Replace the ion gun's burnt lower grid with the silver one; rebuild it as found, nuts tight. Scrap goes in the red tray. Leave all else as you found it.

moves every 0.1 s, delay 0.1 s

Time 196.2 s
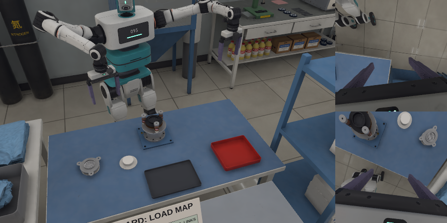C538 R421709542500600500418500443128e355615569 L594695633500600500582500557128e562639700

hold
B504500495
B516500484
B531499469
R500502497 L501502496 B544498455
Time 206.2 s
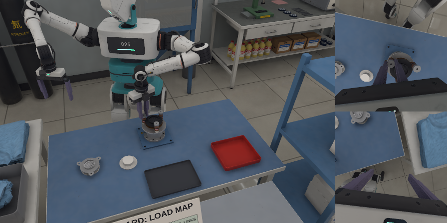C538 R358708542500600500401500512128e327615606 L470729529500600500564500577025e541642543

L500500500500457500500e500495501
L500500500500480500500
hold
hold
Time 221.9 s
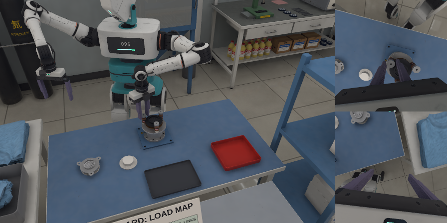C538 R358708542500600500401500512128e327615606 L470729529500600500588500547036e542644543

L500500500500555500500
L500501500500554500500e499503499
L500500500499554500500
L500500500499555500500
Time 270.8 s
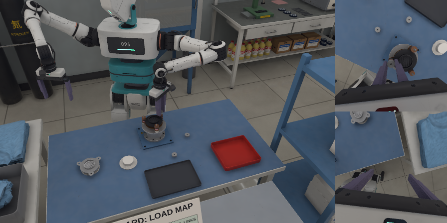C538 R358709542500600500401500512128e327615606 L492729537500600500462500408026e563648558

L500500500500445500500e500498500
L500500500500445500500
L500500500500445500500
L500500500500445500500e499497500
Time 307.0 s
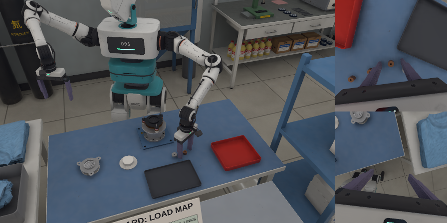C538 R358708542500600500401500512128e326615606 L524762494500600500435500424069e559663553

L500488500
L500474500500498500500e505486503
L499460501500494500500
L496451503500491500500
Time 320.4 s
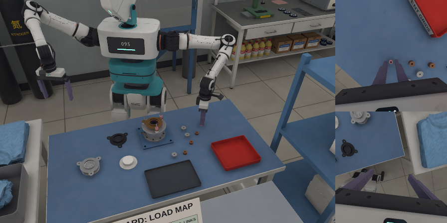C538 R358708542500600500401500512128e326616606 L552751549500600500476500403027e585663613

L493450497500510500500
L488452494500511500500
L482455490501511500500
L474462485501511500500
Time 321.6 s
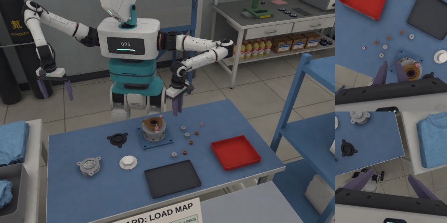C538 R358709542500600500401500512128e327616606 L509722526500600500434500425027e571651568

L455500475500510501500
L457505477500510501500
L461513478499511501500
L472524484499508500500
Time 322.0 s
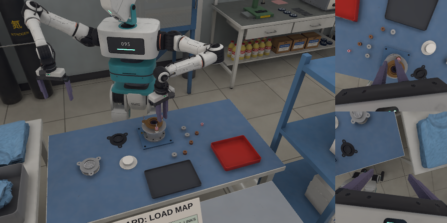C538 R358709542500600500401500512128e327615606 L490725515500600500423500437027e556650551

L488534493e487509489
L499531499499501501500
L501516500
hold
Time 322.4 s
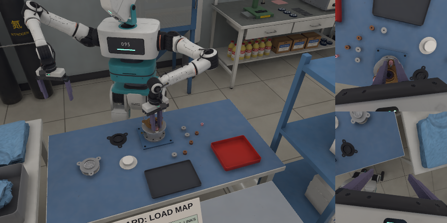C538 R358708542500600500401500512128e326616606 L487736513500600500421500439027e552653548

hold
L501500500
hold
hold
L500500500500500500473
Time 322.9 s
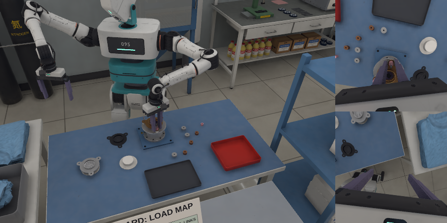C538 R358708542500600500401500512128e326616606 L487737513500600500421500439027e552653548

hold
hold
hold
hold
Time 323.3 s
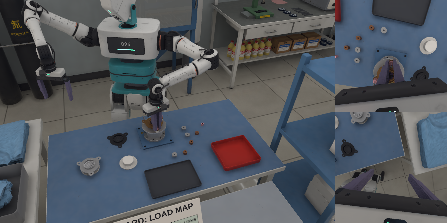C538 R358708542500600500401500512128e326616606 L487737513500600500421500439014e552653548

hold
L500494500
L500482500
L500473500
L500469500
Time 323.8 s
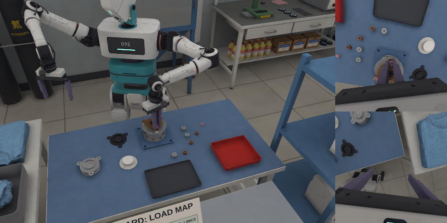C538 R358708542500600500401500512128e326616606 L487730513500600499421499439014e553651549

L509472501
L525478502
L539487503
L547494503e529500528
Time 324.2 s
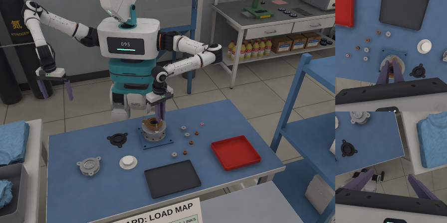C538 R358709542500600500401500512128e326616606 L497720514500600499421499439014e561649556

L551499503
L551500503
L551501502
L552501502
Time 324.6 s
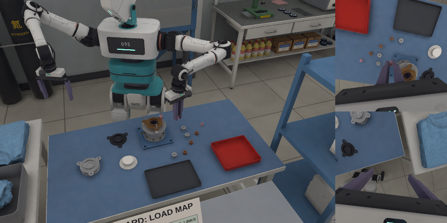C538 R358708542500600500401500512128e326616606 L520720515499600500421499439014e573651570

L550506503
L546516503
L539528502
L530538501
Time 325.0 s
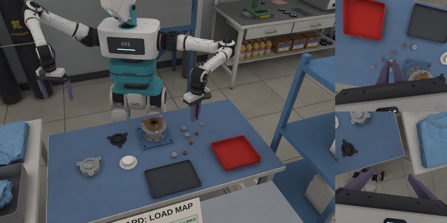C538 R358708542500600500401500512128e326616606 L540727517499600500421499439014e579656581

L521545501e501505506
L513549501
L507549500
L504549500
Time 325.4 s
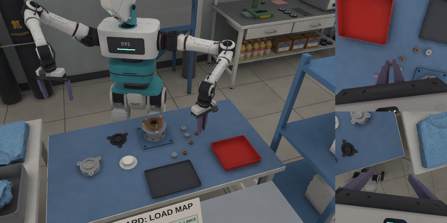C538 R358708542500600500401500512128e326615606 L547748517500600500421500439014e579659581

L502540500
L501526500
L499514500
L499508500
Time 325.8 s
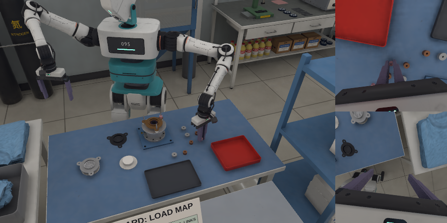C538 R358708542500600500401500512128e326615606 L547761517500600500421500439014e578662578

L500505500
hold
hold
L500501500500500500513
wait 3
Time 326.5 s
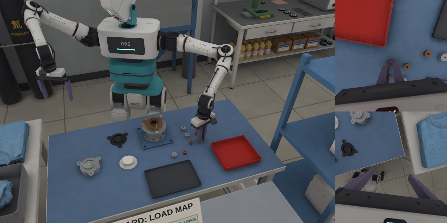C538 R358708542500600500401500512128e326615606 L547762517500600500421500439014e578662578

hold
hold
L500495500
L500487500
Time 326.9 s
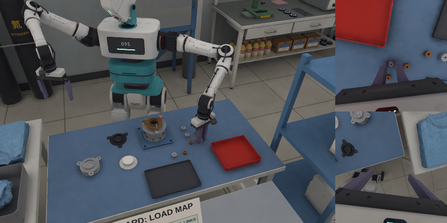C538 R358709542500600500401500512128e326615606 L547762517500600500421500439027e578662578

L499475500500504500500
L499462500500510500500
L497455501500515500500
L493453503501517500500
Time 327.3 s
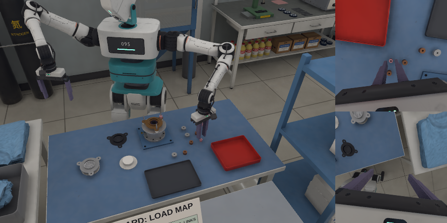C538 R358708542500600500401500512128e326615606 L547749517500600499415499447027e580659583

L489454504501517500500
L483456506500517500500
Re500500500 L475462509500517500500e498490496
L466472512501517500500
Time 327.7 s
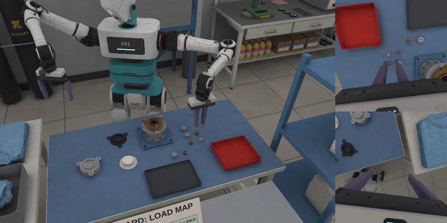C538 R358708542500600500401500512128e326615606 L541729519500600499404499472027e580656584

L459483514501516500500
L456494516501516500500
L455499517501517500500
L454500517500517500500e487492477
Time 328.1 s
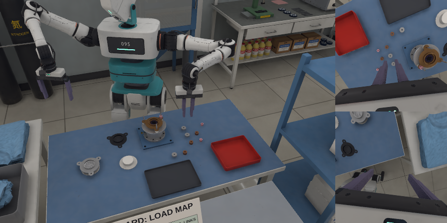C538 R358708542500600500401500512128e327615606 L523722526500600500400500497027e576653576

L453500516500517501500e485492475
L453500516500517501500e481493472
L456506516501516501500e478494471
L461514514501516501500
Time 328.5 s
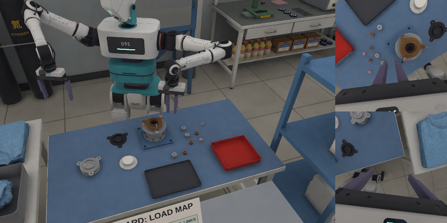C538 R358708542500600500401500512128e327615606 L502723533501600500403501524027e568650564

L472524510500513501500
L487534505
L497530501
L500515500
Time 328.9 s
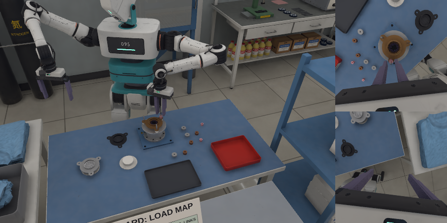C538 R358709542500600500401500512128e326616606 L492734537500600500407500537027e563654557

L501504500500500500500
L501501500
hold
hold
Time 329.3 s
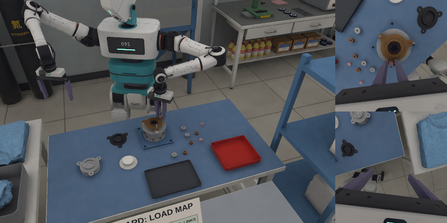C538 R358708542500600500401500512128e326616606 L492737537500600500407500537027e563655557

hold
L499500500500500500473
hold
hold
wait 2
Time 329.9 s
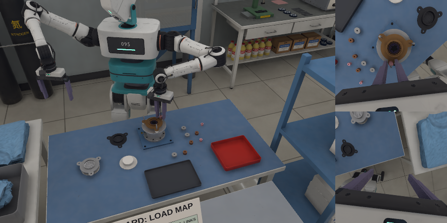C538 R358708542500600500401500512128e326616606 L492737537500600500407500537015e563655557

hold
L500493500
L500482500
L501473500
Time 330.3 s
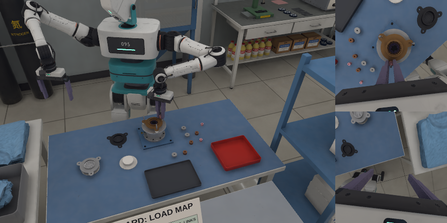C538 R358709542500600500401500512128e326616606 L492734537500600500407500537015e563653558

L501469500e502485504
L507472494500496500500
L519479484500489500500
L530487475500483500500
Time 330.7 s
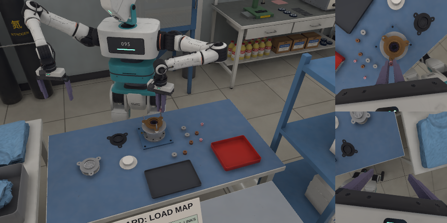C538 R358709542500600500401500512128e326616606 L495722535500600500406500533015e566649561

L536495470500481500500
L539499467500480499500
L540501467500480499500
L539501467500480499500e506500508
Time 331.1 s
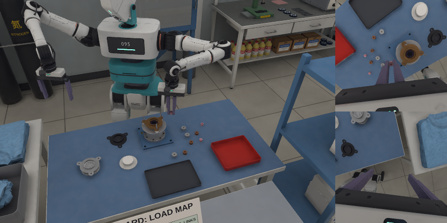C538 R358708542500600500401500512128e326616606 L511720521500600501400500504015e571651567

L539500467499481499500
L537505468499481499500
L535516471499480500500
L530528475499480500500
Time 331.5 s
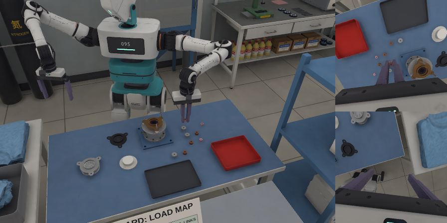C538 R358708542500600500401500512128e326616606 L527722507500600501403500474015e572652568

L523539481499480499500
L515546487499480499500e495509492
L509550492499481500500
L505550495499481500500
